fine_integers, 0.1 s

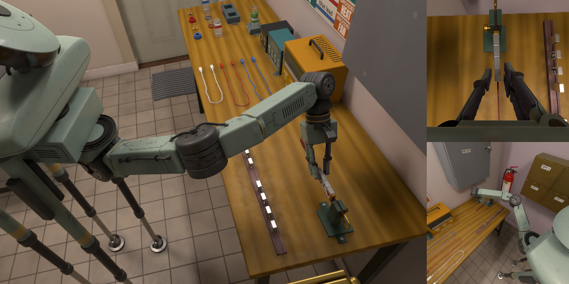R 840 38 936, 13 -45 -88, -96 -27 0, 25. Base. Camera 658 -500 1662, -14 65 -75, 99 11 -9
84020,3779,93614,22267,-16911,5525,2462,0,0,0

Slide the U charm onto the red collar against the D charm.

83995,3826,94685,22275,-16898,5532,2460,-3,8,5
